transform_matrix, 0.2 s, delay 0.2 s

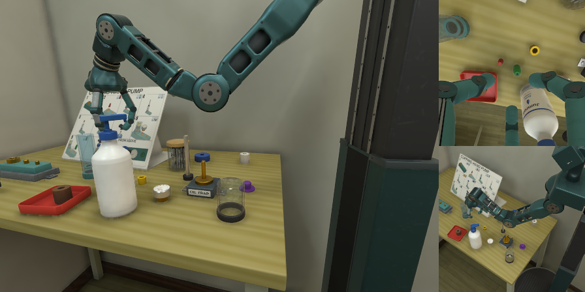R 596 55 183, 1 2 -100, -92 40 0, 52, tips 0 -35 152, 30 17 153, -30 17 153. Base. Camera 205 562 261, 16 -96 -24, -99 -16 -2
matrix: -0.397 -0.918 0.011 0.596 -0.918 0.397 0.024 0.055 -0.026 -0.001 -1.000 0.183; gripper: 0.052; thumb: 0.000 -0.035 0.152; index: 0.030 0.017 0.153; middle: -0.030 0.017 0.153
base: 0.000 0.000 0.000

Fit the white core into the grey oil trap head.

matrix: -0.430 -0.903 0.004 0.589 -0.903 0.430 0.003 0.045 -0.004 -0.003 -1.000 0.189; thumb: 0.000 -0.034 0.152; index: 0.029 0.017 0.152
base: 0.000 0.000 -0.001
